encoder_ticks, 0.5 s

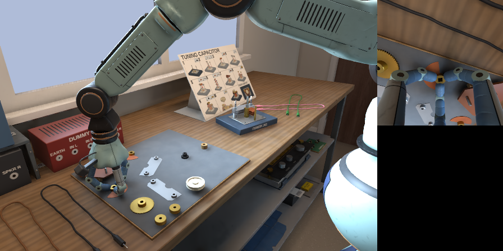R joints -37 58 70 -6 47 50, 478 380 808, 0 -1 -100, 99 -15 0, 15, tips 0 -16 131, 14 8 132, -12 7 131. Torso joints 286. Base. Camera -57 641 1234, 64 -65 -40, -72 -69 -3
1626,2702,2842,1977,2587,2617,15,0,-16,131,14,8,132,-12,7,131,286,0,0,2048

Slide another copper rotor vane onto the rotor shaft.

1628,2667,2864,1979,2600,2613,0,0,-8,126,0,0,122,0,1,123,286,0,0,2048
